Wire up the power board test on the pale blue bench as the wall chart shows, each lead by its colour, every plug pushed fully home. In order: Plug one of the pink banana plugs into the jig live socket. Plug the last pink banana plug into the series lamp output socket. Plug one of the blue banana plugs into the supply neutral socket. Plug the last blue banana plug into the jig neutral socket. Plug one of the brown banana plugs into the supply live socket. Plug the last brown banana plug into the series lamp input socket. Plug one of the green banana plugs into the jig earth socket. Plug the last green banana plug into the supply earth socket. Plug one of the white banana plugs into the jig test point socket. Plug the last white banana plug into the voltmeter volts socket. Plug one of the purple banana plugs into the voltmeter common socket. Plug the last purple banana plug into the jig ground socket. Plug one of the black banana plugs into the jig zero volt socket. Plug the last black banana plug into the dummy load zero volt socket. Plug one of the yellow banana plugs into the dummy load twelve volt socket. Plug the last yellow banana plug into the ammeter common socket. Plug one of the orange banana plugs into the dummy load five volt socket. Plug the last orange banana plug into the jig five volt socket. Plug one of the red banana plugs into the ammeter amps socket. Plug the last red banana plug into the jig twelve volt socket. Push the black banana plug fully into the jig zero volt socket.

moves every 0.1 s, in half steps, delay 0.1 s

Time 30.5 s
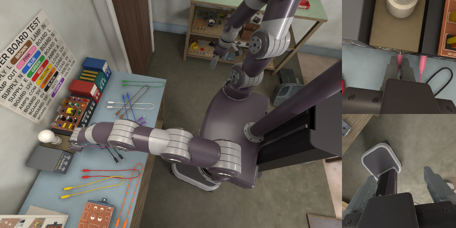C563 R572663412500600500569500573094e582548376 L386706309452587510520500598011e470618292

L482498504
L484498502
L491496502
L497496500
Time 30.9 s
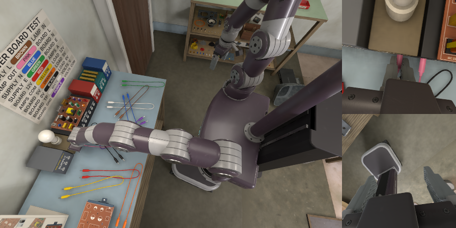C563 R572663412500600500569500573094e582548376 L384707309453587510520500598011e469620292

hold
hold
hold
L500496500501500502514
L502494499501500502508
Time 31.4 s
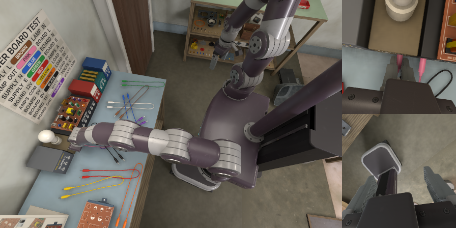C563 R572663413500600500569500573094e582548376 L384707309452587510520500598011e470619292

L506482498
L513466500500502503500
L528454516500508503500
L544444539500518503508
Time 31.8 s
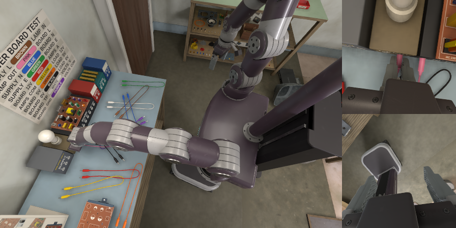C563 R571663412501600500569500573094e582548375 L385704309451587511521500598019e471611292

L554470562500526500500
L549494578500532497500
L546504581500534497500
L547504582502536499500
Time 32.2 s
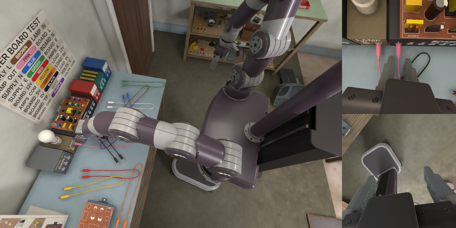C563 R572663413500600500569500573094e582548376 L397698326454586521543500590019e475604298

L550498583502536499504
L553498580502534499500
L553498580500534500500
L552500581500536500500
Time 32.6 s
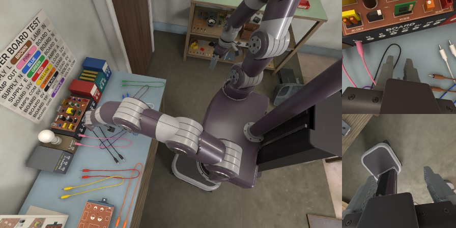C563 R572663413500600500569500573094e582548376 L407698344461586532565501576023e478603305

Re498502501 L551500580502536499500e509502534
L549500578502534499500
L551500580502534499503
L552500579502536499500
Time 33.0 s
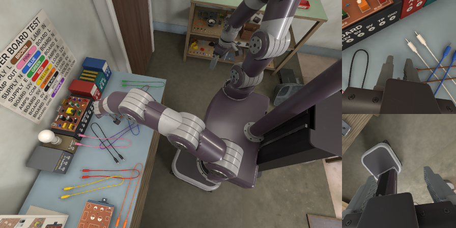C563 R572663413500600500569500573094e582548375 L418698361471586541582500557024e481603312

L552502579502536499500
L550506575500534500496
L546512568500530500500
L540514557502526499500
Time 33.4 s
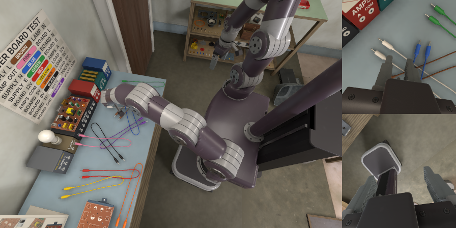C563 R572663413500600500569500573094e582548375 L427699377481587546593501537022e484608320

L532512541502520499500
L521508527500512500500
L512504511502506499500
L504500502
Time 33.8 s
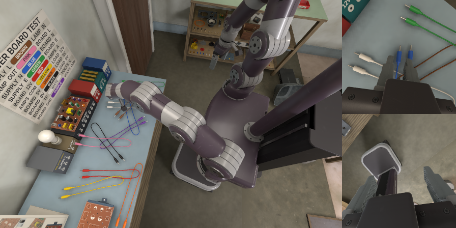C563 R572663413500600500569500573094e582548375 L433702385488587548597500524022e485612323

hold
hold
L499510498494498499500
L497524502489494499500
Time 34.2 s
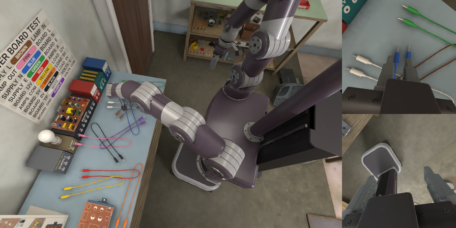C563 R572663413500600500569500573094e582548375 L433703385488587547597500525022e485613324

L497536505488494497500
L497540505488494497500
L498534501492496499500
L502524499
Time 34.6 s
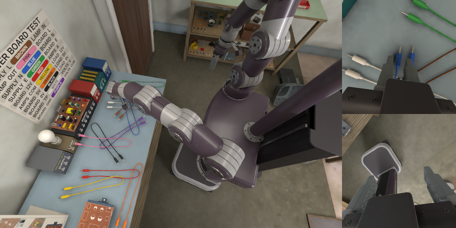C563 R572663413500600500569500573094e582548375 L432712387489591539596500529022e486624326

L503514498
L503506498
L502502499
hold
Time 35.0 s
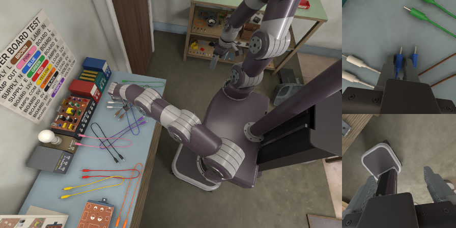C563 R572663413500600500569500573094e582548375 L432714387488591539596500529022e486626327

hold
L500496497500500500477
hold
hold
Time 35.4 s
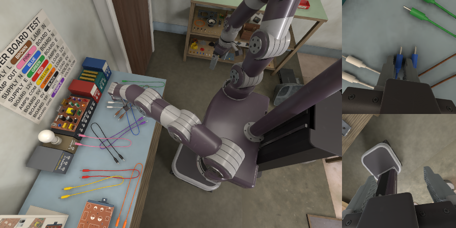C563 R572663413500600500569500573094e582548375 L432714387488592539596500529010e486626327

hold
hold
L502492499
L502488499
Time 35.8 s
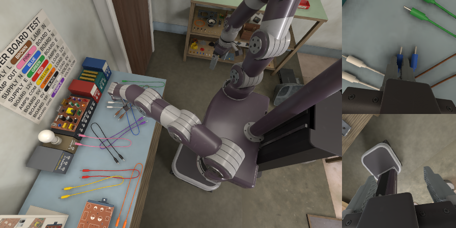C563 R572663413500600500569500573094e582548375 L432714387488592539596500529010e486626327

hold
hold
hold
hold
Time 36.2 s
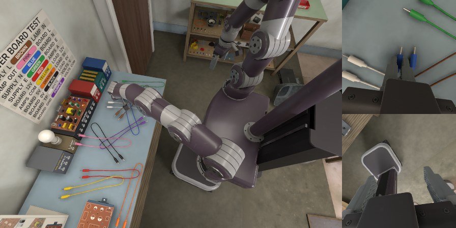C563 R572663413500600500569500573094e582548375 L432713387488591539596500529010e486625327

hold
hold
hold
hold
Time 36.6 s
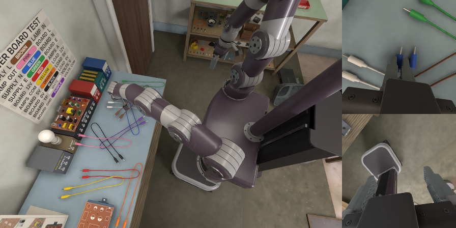C563 R572663413500600500569500573094e582548375 L432713387488591539596500529010e486625327

hold
hold
hold
hold
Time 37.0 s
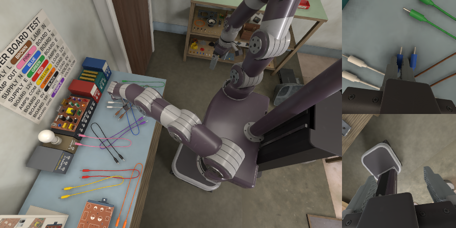C563 R572663413500600500569500573094e582548375 L432713387488592539596500529010e486625327

hold
hold
hold
L503480490
